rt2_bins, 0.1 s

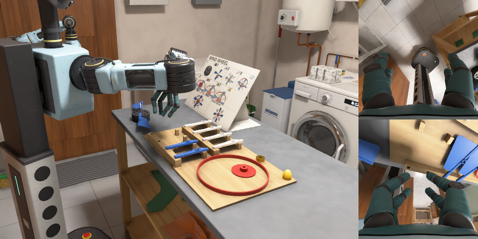R 322 -275 131, -40 -2 -92, -2 -100 3, 31, tips 18 -23 131, 19 24 131, -19 23 131, -19 -22 131. L 348 401 216, 0 0 -100, 57 -82 0, 112, tips 19 66 131, 19 -66 131, -19 -66 131, -19 66 131. Base. Camera -475 -1073 553, 69 62 -37, 67 -75 0

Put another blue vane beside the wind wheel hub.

0 116 112 127 129 129 114 185 128 128 128 128 128 128 128 128 128 128 128 128 128 128 128 128 128 128 0 128 128 128 128 128 128 128 128 128 128 128 128 128 128 128
